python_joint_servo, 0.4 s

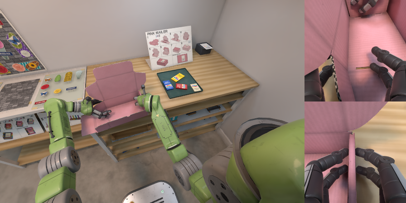R joints -9 -23 61 75 154 75 -105, 630 -132 865, 76 4 -64, 6 -100 0, 7, tips 19 -17 144, 18 6 145, -18 8 139, -18 -22 144. L joints 12 25 33 37 100 -120 32, 633 94 856, 10 -85 -52, -99 -2 -16, 60, tips 18 38 146, 18 -38 147, -18 -38 146, -18 39 146. Torso joints 621. Base. Head -19 50. Camera 104 -25 1463, 61 -21 -76, -32 -95 0
right.servo_j([-0.152, -0.394, 1.060, 1.308, 2.693, 1.304, -1.836])
right.gripper.move(0.007)
right.move_thumb(0.019, -0.017, 0.144)
right.move_index(0.018, 0.006, 0.145)
right.move_middle(-0.018, 0.008, 0.139)
right.move_ring(-0.018, -0.022, 0.144)
left.servo_j([0.206, 0.428, 0.582, 0.654, 1.742, -2.091, 0.553])
left.gripper.move(0.060)
left.move_thumb(0.018, 0.038, 0.146)
left.move_index(0.018, -0.038, 0.147)
left.move_middle(-0.018, -0.038, 0.146)
left.move_ring(-0.018, 0.039, 0.146)
torso.move(0.621)
base.move(0.000, 0.000, 0.000)
head.move(-0.329, 0.869)

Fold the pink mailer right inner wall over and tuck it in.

right.servo_j([-0.153, -0.385, 1.040, 1.295, 2.706, 1.278, -1.831])
right.gripper.move(0.017)
right.move_thumb(0.019, -0.023, 0.146)
right.move_index(0.018, 0.010, 0.145)
right.move_middle(-0.018, 0.016, 0.140)
right.move_ring(-0.018, -0.032, 0.146)
left.servo_j([0.204, 0.425, 0.565, 0.657, 1.724, -2.079, 0.522])
left.gripper.move(0.045)
left.move_index(0.018, -0.031, 0.146)
left.move_middle(-0.018, -0.038, 0.147)
left.move_ring(-0.018, 0.045, 0.148)
base.move(0.000, 0.000, 0.001)
head.move(-0.328, 0.869)
